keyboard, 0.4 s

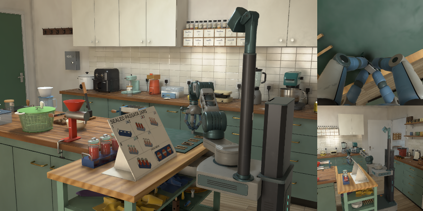R 242 529 2198, 0 100 0, 27 0 96, 22, tips 0 -21 157, 19 0 158, 0 20 157, -18 0 158. Base. Camera 578, 0 17 99, 100 -1 0

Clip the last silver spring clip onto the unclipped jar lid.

> x18 thumb 0 5 0 index -6 0 -2 middle 0 -5 -2 ring 6 0 -2
